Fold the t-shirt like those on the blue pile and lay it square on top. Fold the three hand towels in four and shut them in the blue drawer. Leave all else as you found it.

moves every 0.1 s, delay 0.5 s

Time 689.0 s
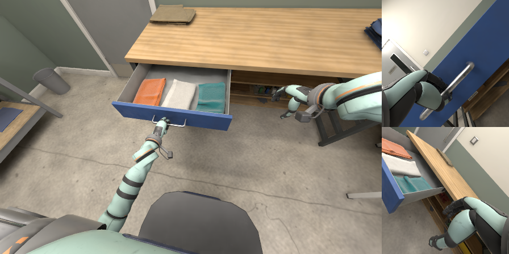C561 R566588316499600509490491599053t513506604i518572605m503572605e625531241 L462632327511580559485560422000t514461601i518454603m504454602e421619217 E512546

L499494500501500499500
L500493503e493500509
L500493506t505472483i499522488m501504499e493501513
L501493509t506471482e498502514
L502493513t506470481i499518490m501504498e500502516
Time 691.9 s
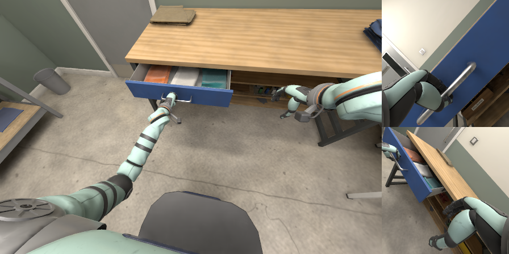C561 R566588317499600509490491599053t513506604i518572605m503572605e625532242 L470632368512579560485561422000t511465602i517463601m505459602e428619257 E512546

L504492524
L504492524
L503492523
L503492522
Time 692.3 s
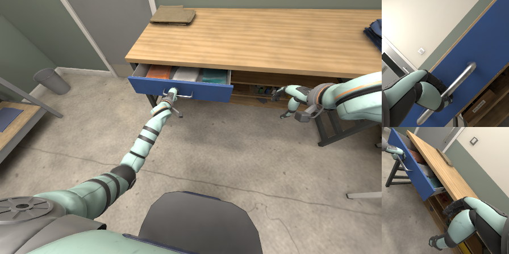C561 R566588317499600509490491599053t513506604i518572605m503572605e625531242 L471632377512579560485561422000t511465602i517463601m505459602e430616265 E512546

L503492522
L503492521
L503492519
L502492517
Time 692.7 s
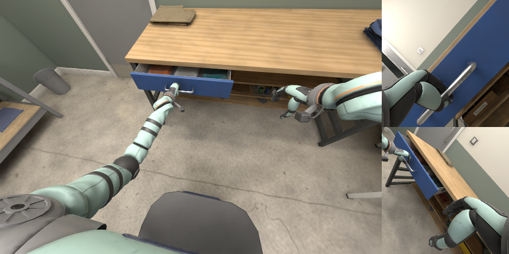C561 R566588317499600509490491599053t513506604i518572605m503572605e625531241 L473632385512579560485561422000t511465602i517463601m505459602e433613272 E512546

L502491515
L502491513
L502492511
L501492508
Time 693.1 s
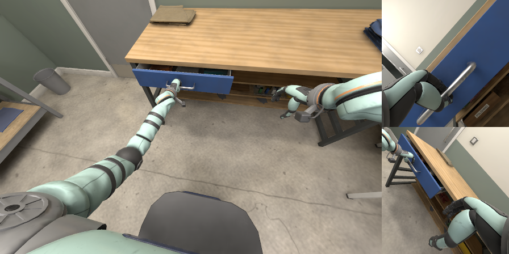C561 R566588317499600509490491599053t513506604i518572605m503572605e625531241 L474632392512579560485561422000t511465602i517463601m505459602e436609279 E512546

hold
hold
L501492508
L501492511
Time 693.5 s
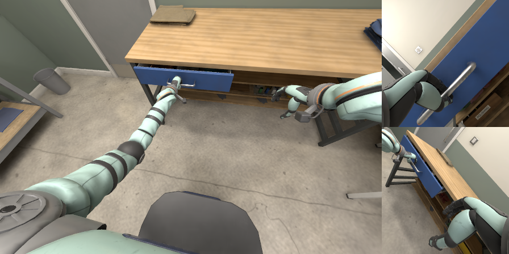C561 R566588317499600509490491599053t513506604i518572605m503572605e625531241 L475632397512579560485561422000t511465602i517463601m505459602e438605283 E512546

L502492512
L502491511
L501492511
L501492511
